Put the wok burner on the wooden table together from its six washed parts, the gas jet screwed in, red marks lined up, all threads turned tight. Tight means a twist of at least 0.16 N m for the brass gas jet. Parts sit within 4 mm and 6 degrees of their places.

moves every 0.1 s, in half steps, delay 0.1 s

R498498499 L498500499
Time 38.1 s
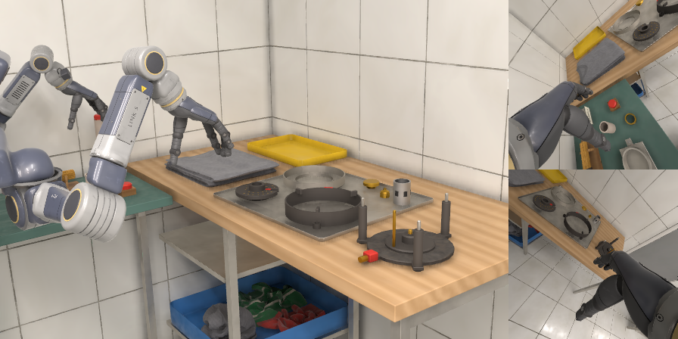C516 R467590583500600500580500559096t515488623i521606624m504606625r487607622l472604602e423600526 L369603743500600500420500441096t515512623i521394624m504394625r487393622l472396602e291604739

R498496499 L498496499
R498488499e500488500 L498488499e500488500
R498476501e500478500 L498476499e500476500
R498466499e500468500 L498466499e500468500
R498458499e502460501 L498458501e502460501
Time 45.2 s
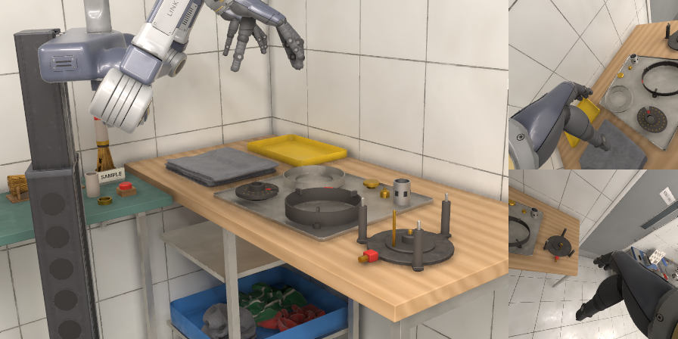C516 R505540561500600500599500515096t515488623i521606624m504606625r487607622l472604602e440550531 L493553748500600500401500485096t515512623i521394624m504394625r487393622l472396602e430561780

L512534505t500489501i500513501m500512500r500512500l500508504e473508508
L517554508500504500500t500485501i500514501m500512500r500512500e462516511
L524570512500506500500t500487500i500512500m500512500r500512500l501507503e455518511
Re500500500 L529582515499508498500t500488500i500511500m500512500r500512500l501508503e460528507
L531590514499508498500t500487500i500511500m500512500r500512500l500515502e476550503
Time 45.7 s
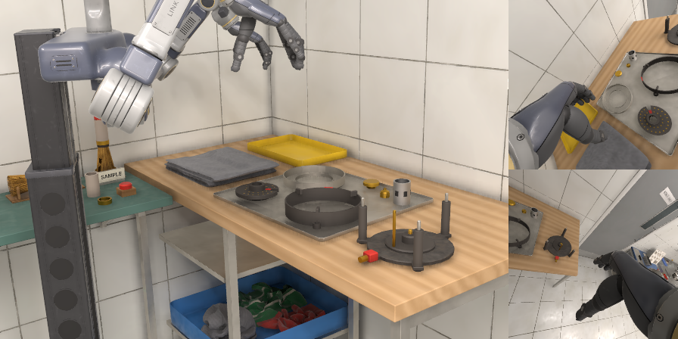C516 R505540561500600500599500515096t515488623i521606624m504606625r487607622l472604602e440550531 L498567750499600500401499489067t515494624i521413626m504411625r488410622l472406607e423564782

L533592513499508498500t500488500i500512500m500512500r500512500l500515501e495560495
L535594513500508500500t500490500i500512500m500512500r500512500l500512500e502570491
L533594513500506500500t500491500i500512500m500512500r500512500l500512500e504574486
L533594513499506498500t500491500i500506500m500505500r500505500l500505500e500568485
L533592513501508498500t500498500i500504500m500505500r500505500l500505500
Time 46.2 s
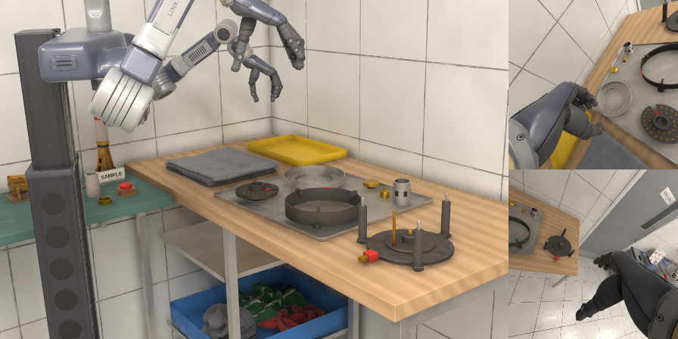C516 R505540561500600500599500515096t515488623i521606624m504606625r487607622l472604602e439550531 L508594754499600499400499496033t515478624i521431626m504429625r488429622l472427609e420580780

L533592513502508499500t500497500m500504500r500503500l500503500
L531592514500508500500t500498499i500503499m500502499
L529594513499506498500t501490498i500506499m500502499
L524594510499506498500t500498500i500501500m500501500r500501500e495542481
L519592507t500494499i500503499m500502500e495538481
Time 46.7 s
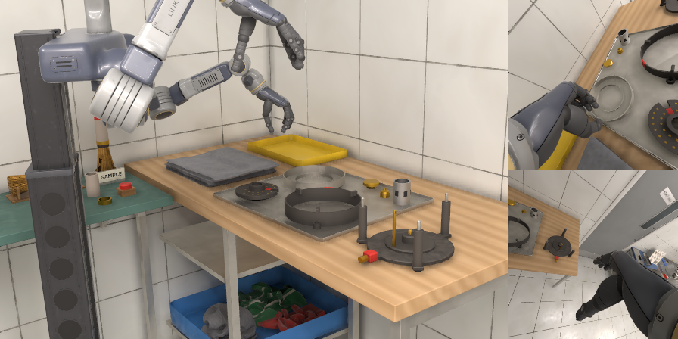C516 R505540561500600500599500515096t515488623i521606624m504606625r487607622l472604602e440550532 L517620758500600500400500503020t516470623i521437625m504433625r488433622l472431609e420596775

L510582505502502499500t499503501i500497500m500500501e493536481
L504570501e493532481
L501550502i500497501e492524486
L498534501e493516491
L498516501
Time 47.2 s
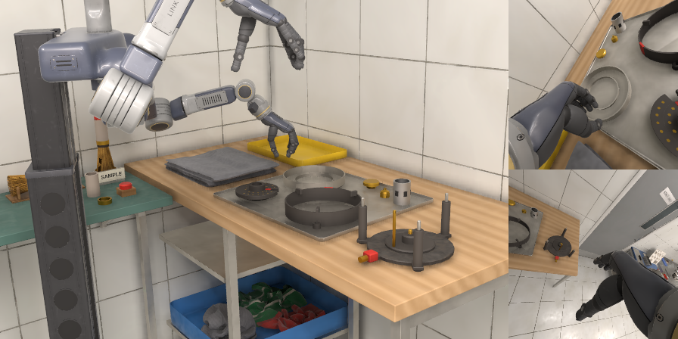C516 R505540561500600500599500515096t515488623i521606624m504606625r487607622l472604602e439550531 L519639759499600500400499505023t515472624i521434625m504434626r488433622l472431609e419604770

L498504501
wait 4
L498496501
L496496501
hold
hold
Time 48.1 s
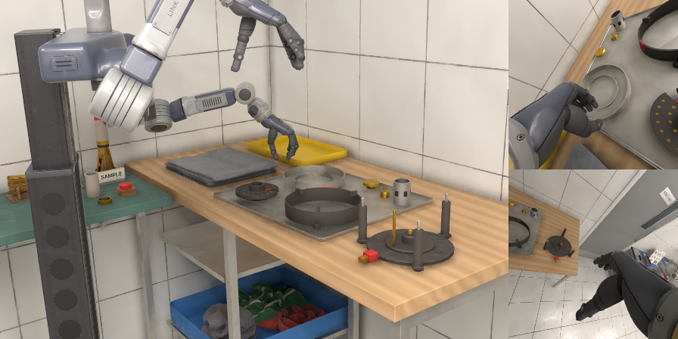C516 R505540561500600500599500515096t515488623i521606624m504606625r487607622l472604602e439550531 L519640759500600500400500505024t515472624i521434625m504434626r488433622l472431609e418605770

hold
L498514494
L499530490
L499542488
L499548488
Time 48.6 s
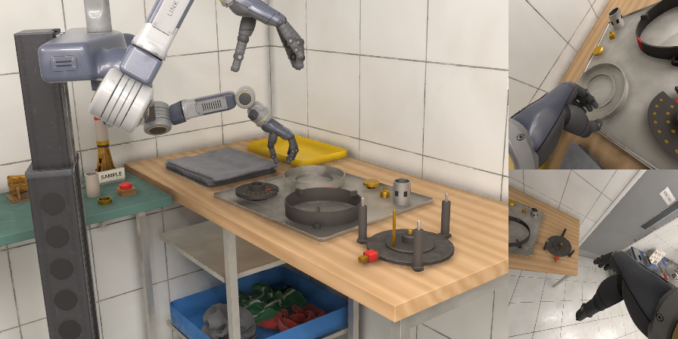C516 R505540561500600500599500515096t515488623i521606624m504606625r487607622l472604602e439550531 L519644757500600500400500505024t515472624i521434625m504434626r488433622l472431609e418607769

L499546490499500498500
L498540494
L498534499
L498526501
L498514501
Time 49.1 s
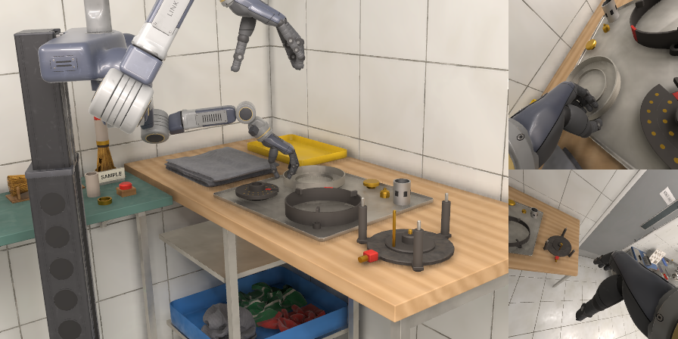C516 R505540561500600500599500515096t515488623i521606624m504606625r487607622l472604602e439550531 L519656756500600500400500505024t515472624i521434625m504434626r488433622l472431609e416613765

L498504501
hold
hold
Lt500496500i500505500m500505500r500504500l500504500
Lt500495500m500506500r500505500l500505500
Lt500495500i500506500m500506500r500505500l500505500
